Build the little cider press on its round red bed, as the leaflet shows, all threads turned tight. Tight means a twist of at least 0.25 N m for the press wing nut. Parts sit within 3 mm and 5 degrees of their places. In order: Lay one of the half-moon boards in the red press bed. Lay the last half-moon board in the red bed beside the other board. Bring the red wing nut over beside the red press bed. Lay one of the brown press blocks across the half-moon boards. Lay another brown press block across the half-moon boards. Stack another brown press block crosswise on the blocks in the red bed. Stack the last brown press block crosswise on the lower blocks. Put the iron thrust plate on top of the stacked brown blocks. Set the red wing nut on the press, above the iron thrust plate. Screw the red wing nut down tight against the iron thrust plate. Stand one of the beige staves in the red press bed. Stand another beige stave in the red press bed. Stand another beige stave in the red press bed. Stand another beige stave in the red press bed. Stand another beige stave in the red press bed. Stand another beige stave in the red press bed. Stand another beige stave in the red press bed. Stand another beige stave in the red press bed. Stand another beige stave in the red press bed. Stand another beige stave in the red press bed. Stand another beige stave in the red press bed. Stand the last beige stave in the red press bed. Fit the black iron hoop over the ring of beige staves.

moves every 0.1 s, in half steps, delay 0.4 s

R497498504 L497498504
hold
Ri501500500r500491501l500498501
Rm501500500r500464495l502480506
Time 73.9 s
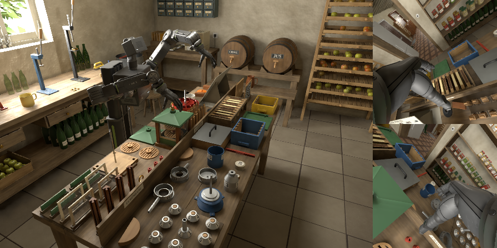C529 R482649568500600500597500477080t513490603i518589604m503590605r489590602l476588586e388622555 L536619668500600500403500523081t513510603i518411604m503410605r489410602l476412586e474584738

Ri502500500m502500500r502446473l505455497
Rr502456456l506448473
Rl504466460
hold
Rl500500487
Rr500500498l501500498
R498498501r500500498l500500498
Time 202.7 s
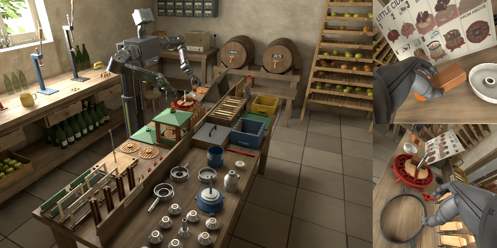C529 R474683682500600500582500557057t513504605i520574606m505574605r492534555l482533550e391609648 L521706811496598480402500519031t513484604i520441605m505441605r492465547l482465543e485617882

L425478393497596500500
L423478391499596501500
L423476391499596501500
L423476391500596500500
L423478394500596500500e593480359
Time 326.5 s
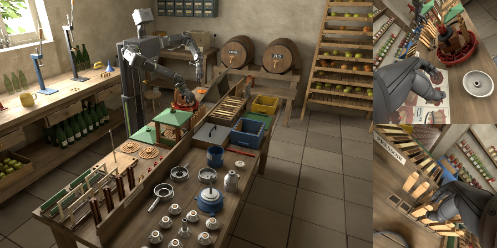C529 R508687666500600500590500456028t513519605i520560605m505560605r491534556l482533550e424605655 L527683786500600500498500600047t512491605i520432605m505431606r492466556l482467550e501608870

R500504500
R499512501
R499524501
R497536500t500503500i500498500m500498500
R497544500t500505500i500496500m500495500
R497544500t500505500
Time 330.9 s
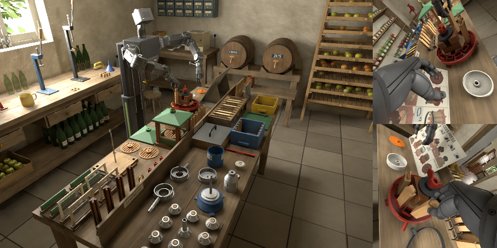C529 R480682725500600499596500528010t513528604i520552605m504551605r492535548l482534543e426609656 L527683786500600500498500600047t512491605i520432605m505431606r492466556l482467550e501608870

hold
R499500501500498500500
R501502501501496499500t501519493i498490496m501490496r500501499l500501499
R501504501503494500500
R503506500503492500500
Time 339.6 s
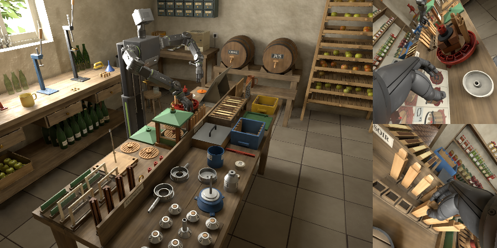C529 R504697654500600500589500455015t513525604i520553605m505553605r492534555l482533550e419613654 L527683786500600500498500600047t512491605i520432605m505431606r492466556l482467550e501608870

R497500500t502520493i498491497m500491496r500500497
Rt502519493i498490497l501500498
Rm499490496r500500498l500500498
Rr500500498l500500498
Rr500500498l500500498
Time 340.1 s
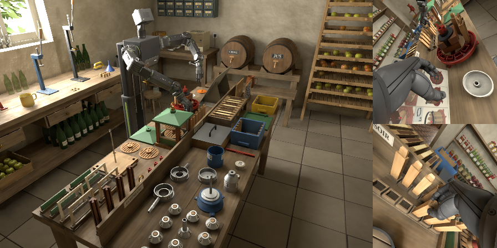C529 R504698654500600500589500455011t513527604i520551605m505551605r492534554l482533549e420613654 L527683786500600500498500600047t512491605i520432605m505431606r492466556l482467550e501608870

hold
Rm500491496r500500498l500501498
R497498500
R497492500
R497482503r500501498l500501499
R497464508500496500500e494476497
R496444517500490500500e489462494
R494424535500478500500e480462494
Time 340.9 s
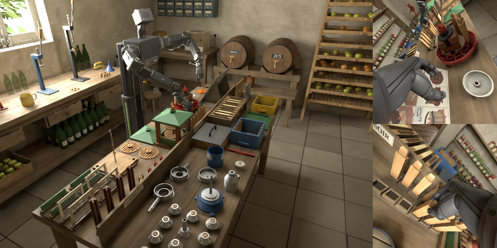C529 R504698654500600500589500455011t513527604i519551605m505550605r492534549l482534544e420613654 L527683786500600500498500600047t512491605i520432605m505431606r492466556l482467550e501608870

R492408556500464500500t501519493r499501499l500501499e471460492
R488396576500452500500
R486388591500442500500
R486382600501436501500
R484382604501434501500
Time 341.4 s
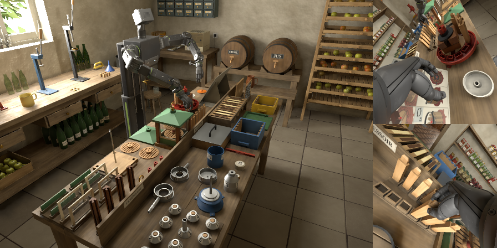C529 R504691656500600499591500459011t513527604i519551605m506550605r492534548l482535543e417609653 L527683786500600500498500600047t512491605i520432605m505431606r492466556l482467550e501608870

R484380607501432501500
R484382607501432499500e494444508
R484386610501432499500
R484396613503432500500
R482418622501432501500
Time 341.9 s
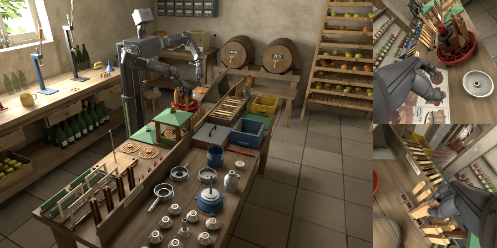C529 R502670673500600499600500494011t513527604i519551605m506550605r491535547l482536543e411599652 L527683786500600500498500600047t512491605i520432605m505431606r492466556l482467550e501608870

R480440632501432501500
R480464644500432500500
R479482652500432500500e568488524
R478492656501432501500e581492532
R479498658501432501500e589494538
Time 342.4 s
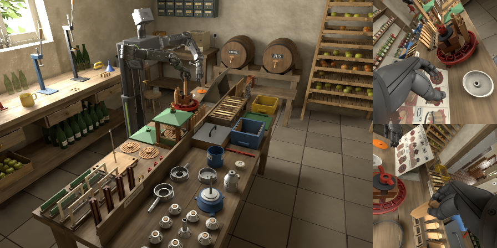C529 R499649694500600499593500538011t513527604i519551605m506550605r491535547l482536543e411590654 L527683786500600500498500600047t512491605i520432605m505431606r492466556l482467550e501608870

R478500659503434500500
R476500658503434500500
R477506652503434500500
R478516642503432500500
R484544615503432500500e594550561
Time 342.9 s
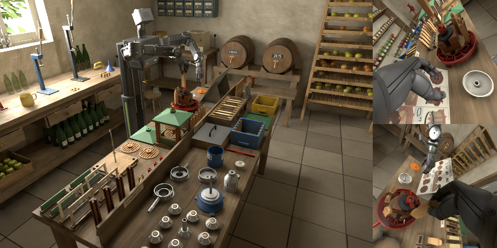C529 R496645722500600499567501574011t513527604i519551605m506550605r491535547l482536543e424587658 L527683786500600500498500600047t512491605i520432605m505431606r492466556l482467550e501608870

R488574584503432500500
R491608549503434500500
R492630524501434499500
R494642508501436499500e538616536
R494638503500440500500e534604540 Le504502499
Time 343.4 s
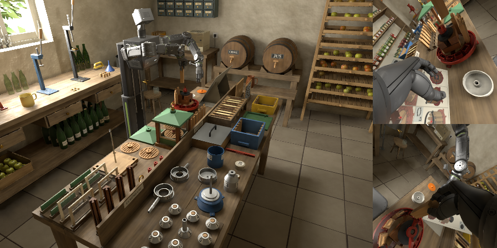C529 R492647750500600499529501596011t513527604i519551605m506550605r491535547l482536543e443591669 L527683786500600500498500600047t512491605i520432605m505431606r492466556l482467550e501608870

R496616501500450500500e524580535
R496588501500462500500
R497552500
hold
R496508498500496497500
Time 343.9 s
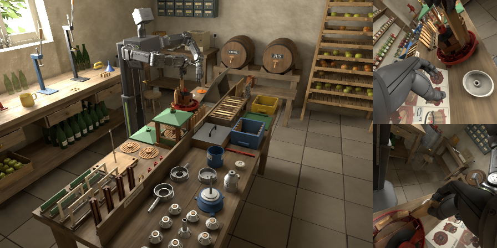C529 R492671756500600500485500599011t513527604i519551605m506550605r491535547l482536543e453611677 L527683786500600500498500600047t512491605i520432605m505431606r492466556l482467550e501607870

hold
hold
hold
R500500497500500500500
R500500494
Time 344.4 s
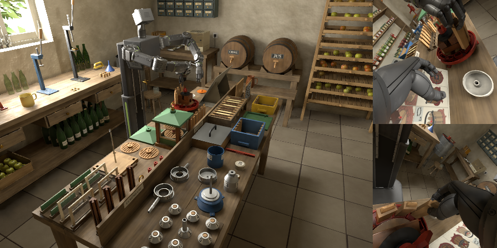C529 R491682756500600500469500595011t513527604i519551605m506550605r491535547l482536543e455619680 L527683786500600500498500600047t512491605i520432605m505431606r492466556l482467550e501608870

R500502492
R500504489500498503500
R500506492
R499510493
R499514496
